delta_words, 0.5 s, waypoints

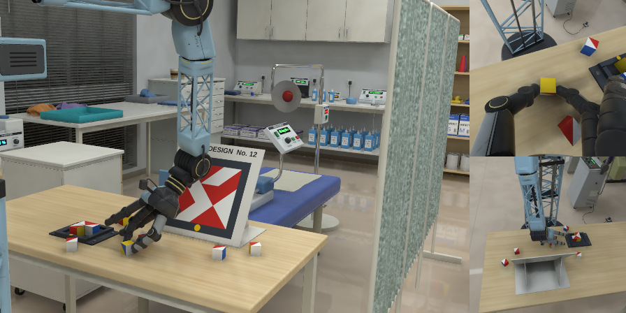R -261 528 1373, -55 74 -39, -61 -4 79, 26, tips 0 -26 175, 30 115 165, 0 24 177, -30 116 165. Camera 559, 1 20 98, 100 -3 0

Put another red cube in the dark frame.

R left 20 up 74 away 12 tipnear 2 cw 3 tipright 9 close 15t500504499i500499500m500494498r500494504
